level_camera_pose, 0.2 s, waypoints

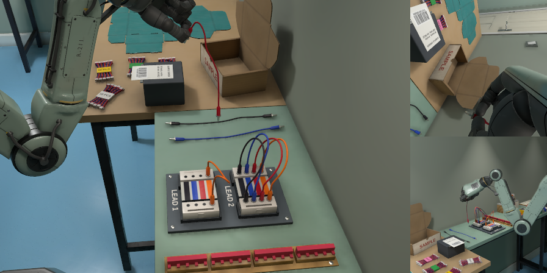R -26 363 786, 76 65 -4, 6 -1 100, 0, tips 23 45 129, 25 65 131, 8 54 77, -13 51 68. Base. Camera 633, 0 64 77, 100 -1 0
R493591446576565496506499600000t500500500i500500500m500500500r500500500 B500500500

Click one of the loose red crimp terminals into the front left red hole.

R495593449t501505498i501497498r499500500
